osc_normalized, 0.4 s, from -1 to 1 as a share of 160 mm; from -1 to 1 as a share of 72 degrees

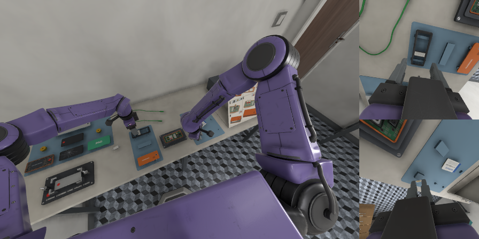R 404 -233 895, 3 -38 -93, 81 -54 25, 15. L 551 125 927, 0 0 -100, -99 -13 0, 62. Base. Head -17 54. Camera 120 -22 1531, 56 -17 -81, -29 -96 0

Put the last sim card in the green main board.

[0.037, -0.181, 0.019, 0.284, -0.109, -0.388, 0.71, 0.000, 0.000, 0.000, 0.000, 0.000, 0.000, -0.33, 0.000, 0.000, 0.000, 0.000, 0.000]
